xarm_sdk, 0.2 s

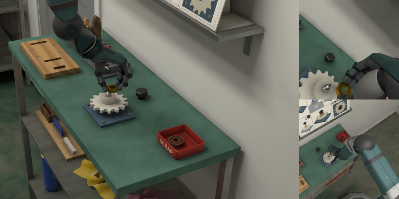R 610 34 105, 3 0 -100, 100 4 3, 24, tips 15 27 124, 24 66 125, 6 66 125. Camera 244 -1117 789, 33 79 -52, 93 -37 3
arm.set_servo_cartesian([609.9, 34.2, 105.1, 178.1, 0.2, 92.2])
arm.set_gripper_position(212)
arm.move_thumb(14.6, 27.3, 124.0)
arm.move_index(24.3, 66.1, 125.2)
arm.move_middle(6.3, 66.3, 124.8)

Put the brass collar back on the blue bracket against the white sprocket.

arm.set_servo_cartesian([606.6, 59.8, 105.6, 178.3, -0.2, 94.3])
arm.set_gripper_position(84)
arm.move_thumb(17.6, 43.3, 119.0)
arm.move_index(22.8, 57.2, 122.9)
arm.move_middle(6.1, 59.0, 122.4)
